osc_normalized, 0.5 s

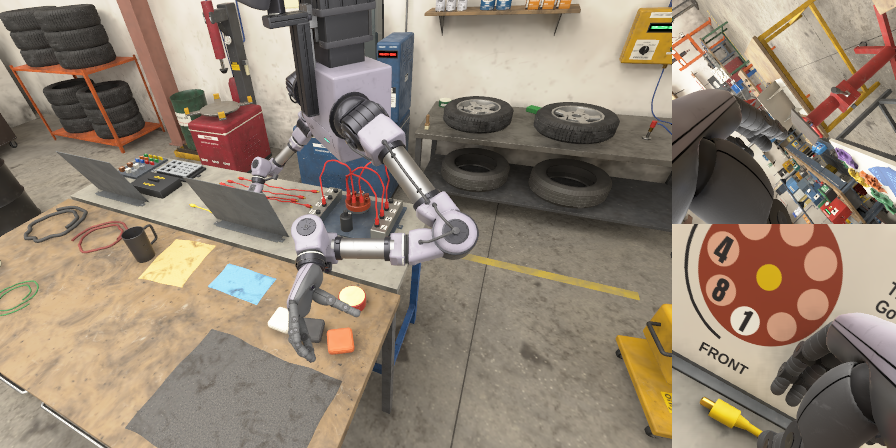R 269 -436 68, 2 19 -98, 76 63 14, 30, tips 15 24 124, 22 70 126, 5 69 126, -11 40 66, -27 38 59. L 319 585 445, -25 95 -18, -93 -19 30, 96, tips 15 12 123, 26 -105 124, 5 -106 125, -16 -106 122, -40 -102 103. Base. Camera 439 971 1019, -29 -74 -61, -90 42 -8

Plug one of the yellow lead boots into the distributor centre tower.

[-0.105, 0.163, -0.206, -0.059, -0.046, -0.070, 0.37, 0.000, 0.000, 0.000, 0.000, 0.000, 0.000, 0.000, 0.000, 0.000, 0.000, 0.000, 0.000, 0.000, 0.000, 0.000, 0.000, 0.000, 0.000, 0.000, 0.000, 0.000, -1.00, 0.000, 0.000, 0.000, 0.000, 0.000, 0.000, 0.000, 0.000, 0.000, 0.000, 0.000, 0.000, 0.000, 0.000, 0.000, 0.000, 0.000, 0.000]
